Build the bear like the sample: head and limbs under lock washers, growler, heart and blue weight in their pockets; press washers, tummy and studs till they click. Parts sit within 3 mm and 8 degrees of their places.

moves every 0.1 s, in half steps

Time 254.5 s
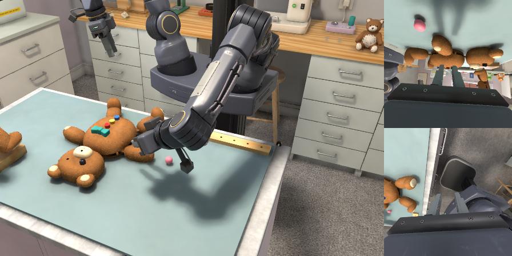C534 R427613536526597500502499600033e446521597 L466632430444557560427500432019e533564456

L633514542490542491500
L630514541490542491500
L627514540490542491500
L629512539489542494500
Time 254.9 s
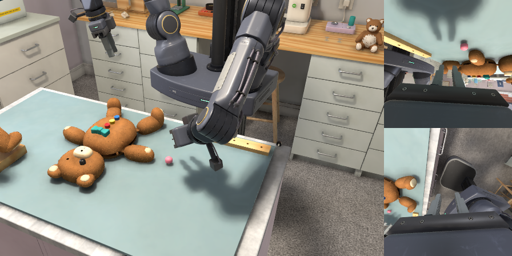C534 R427613536526597500502499600033e446521597 L493635439466564569410500456019e540556458

L631512538487542495500
L631514538487542495500
L630514536488542497500
L628512535488542497500
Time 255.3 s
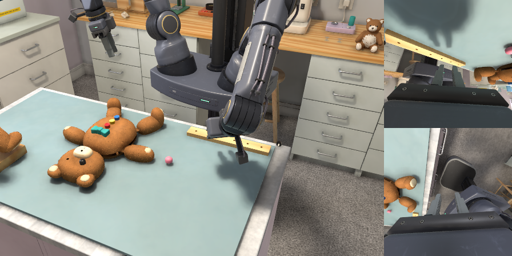C534 R427613536526597500502499600033e446521597 L520637447489572569401499485019e548547463

L627512533486542497500
L627514533487542499500
L629514532487542501500
L624516532487540501500
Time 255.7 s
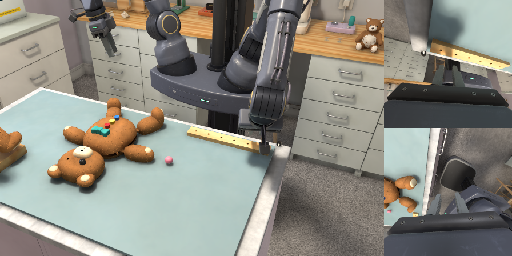C534 R427613536526597500502499600033e446521597 L548640454509578562401499515019e557540470

L616520529487538501500
L587526522490530502500
L561530516494520500500
L529522507
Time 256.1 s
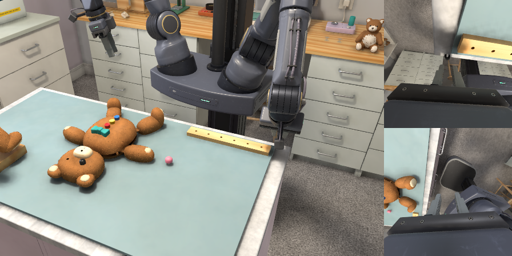C534 R427613536526597500502499600033e446521597 L564646458519582554406500533019e563536474

L508508503
L501500502498502501500
hold
L501498502500500500500
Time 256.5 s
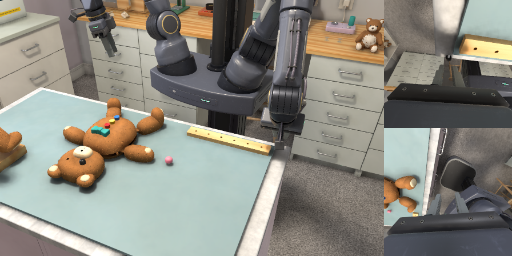C534 R427613536526597500502499600033e446521597 L565647458519582554406500534019e563536474

hold
L501498502500500500511
hold
L499500503
hold
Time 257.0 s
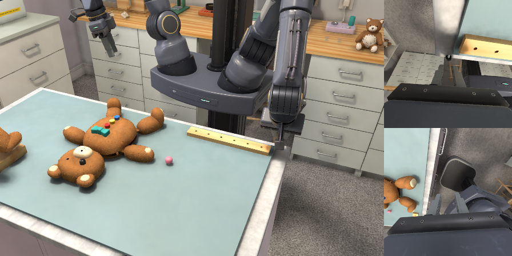C534 R427613536526597500502499600033e446521597 L564647458519582554406500534029e563537474

hold
L501498502
L501500502
L502516499500502500500
L500532496
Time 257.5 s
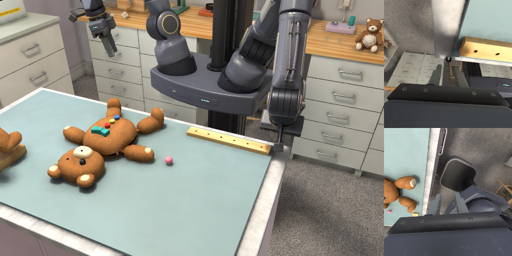C534 R427613536526597500502499600033e446521597 L565649458520582554406500535030e563537473

L499534498502502499500
L500528500
L501516502
hold
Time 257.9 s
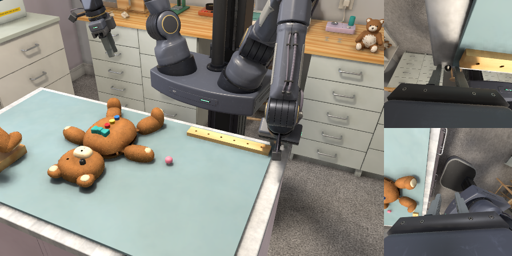C534 R427613536526597500502499600033e446521597 L564654458521581554407500535030e561541468

hold
hold
L501498502498500501470
hold
hold
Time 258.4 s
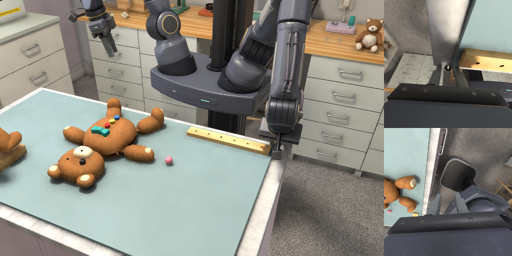C534 R427613536526597500502499600033e446521597 L564654458520582554406500535030e562541469

hold
hold
hold
L500496500
L498476501
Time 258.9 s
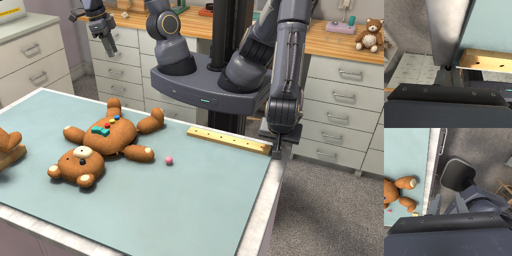C534 R427613536526597500502499600033e446521597 L564654458520582554406500535014e562541469

L494456496
L474454480
L451462462500498500500
L429476445
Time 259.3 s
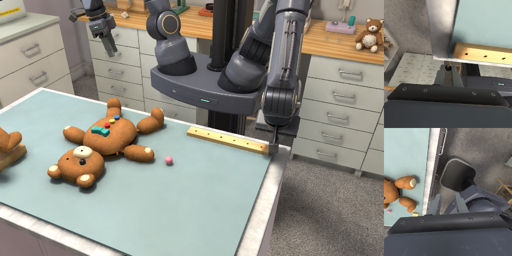C534 R427613536526597500502499600033e446521597 L559645453520582554406500535014e560538472

L417486437500498500500
L416498435500498500500
L426506442
L443518457500498500500
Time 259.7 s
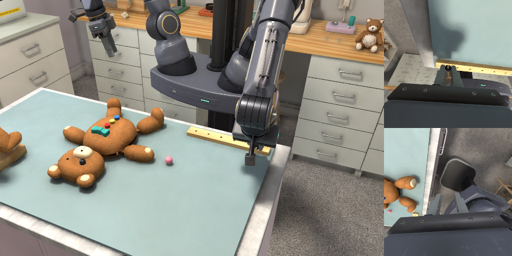C534 R427613536526597500502499600033e446521597 L541644439520582554406500534014e551546464

L463524474498498501500
L482516488
hold
hold
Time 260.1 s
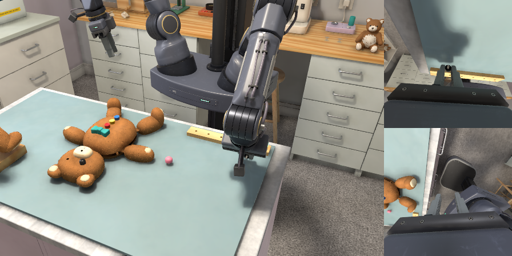C534 R427613536526597500502499600033e446521597 L536648435519582554406500533014e547550461

hold
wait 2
L503506501
L503512501
L503514501
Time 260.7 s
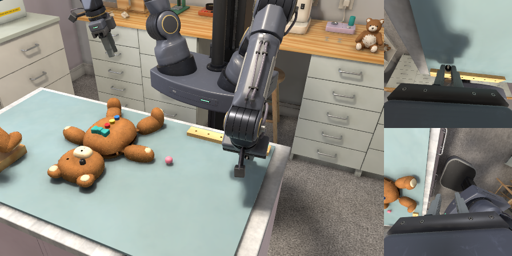C534 R427613536526597500502499600033e446521597 L537649435519582554406500533014e547551460

L500512500
L501510502
L501506502
L501502502
